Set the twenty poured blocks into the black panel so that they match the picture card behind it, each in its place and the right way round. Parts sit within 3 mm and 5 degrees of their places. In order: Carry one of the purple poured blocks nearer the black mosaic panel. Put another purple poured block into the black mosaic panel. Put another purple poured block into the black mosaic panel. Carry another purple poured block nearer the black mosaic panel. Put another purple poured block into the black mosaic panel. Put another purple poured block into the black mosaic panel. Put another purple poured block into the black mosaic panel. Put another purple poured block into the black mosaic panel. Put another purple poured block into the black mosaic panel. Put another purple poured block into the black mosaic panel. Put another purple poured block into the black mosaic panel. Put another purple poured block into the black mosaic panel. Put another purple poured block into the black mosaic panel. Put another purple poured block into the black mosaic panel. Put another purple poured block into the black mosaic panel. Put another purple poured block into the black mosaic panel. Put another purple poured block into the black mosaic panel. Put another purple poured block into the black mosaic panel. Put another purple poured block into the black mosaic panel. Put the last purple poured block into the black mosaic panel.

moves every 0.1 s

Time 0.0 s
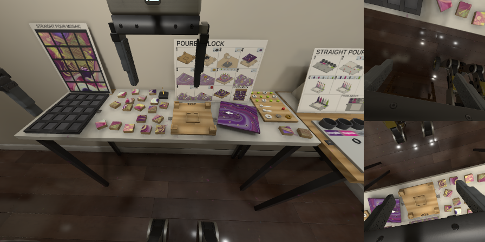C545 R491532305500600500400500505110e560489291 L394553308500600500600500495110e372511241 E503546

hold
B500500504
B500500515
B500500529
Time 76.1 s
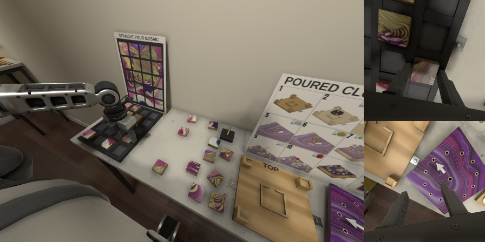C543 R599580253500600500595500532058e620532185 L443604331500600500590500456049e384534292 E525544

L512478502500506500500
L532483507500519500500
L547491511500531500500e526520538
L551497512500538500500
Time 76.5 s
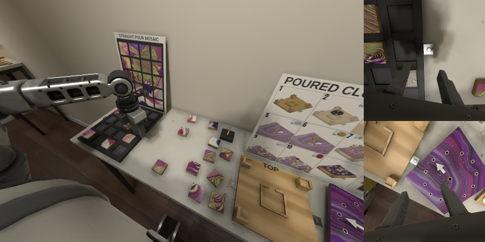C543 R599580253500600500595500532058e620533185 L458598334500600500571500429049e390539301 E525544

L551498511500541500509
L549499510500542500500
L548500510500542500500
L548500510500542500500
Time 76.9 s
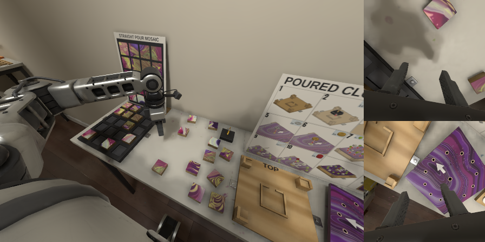C543 R599580253500600500595500532058e620533185 L479598338500600499516499401058e408546316 E525544

L550499511500540500500
L550499511501537499500
L543500509501530499500e540499516
L530502506501519500500
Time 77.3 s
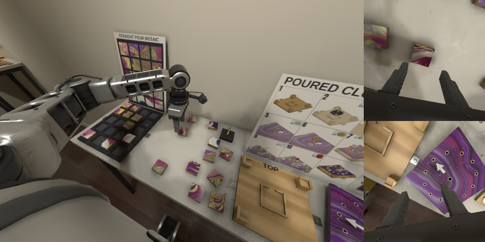C543 R599580253500600500595500532058e620533185 L498597342500600500467500406058e427548325 E525544

L517503504500509500500
L506502502500503499500
hold
hold
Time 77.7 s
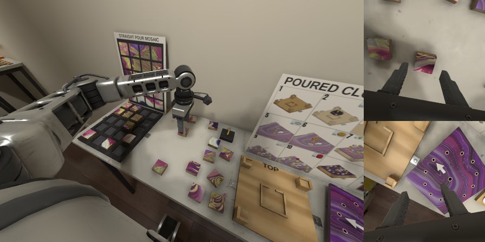C543 R599580253500600500595500532058e620533185 L501598343500600500462500408058e431548327 E525544

hold
L500513499
L500524499
L500525499
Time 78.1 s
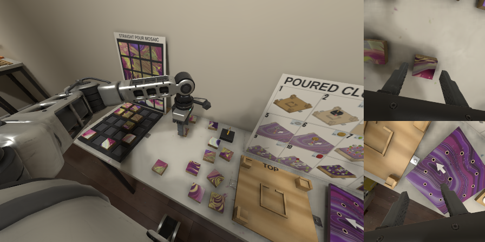C543 R599580253500600500595500532058e620533185 L501605343500600500462500407058e431551326 E525544

L500518500
L500510500
L500504500500499500460
L500500500500499500460
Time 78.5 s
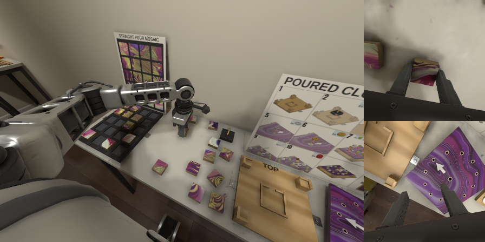C543 R599580253500600500595500532058e620532185 L501608343500600500463500407041e431553325 E525544

L500500500500500500460
L500500500500500500490
L500498500500500500490
L500486500500500500490
L496474500500499500500
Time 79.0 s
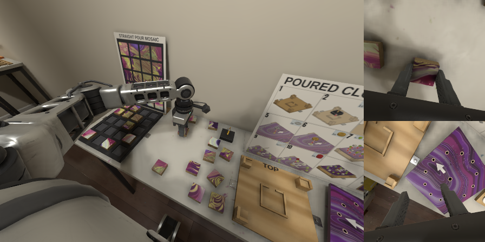C543 R599580253500600500595500532058e620532185 L501606343501600500463500407041e431552326 E525544

L478472500500490500500
L457477500500481500500
L443487500500473500500
L437496500499468501500
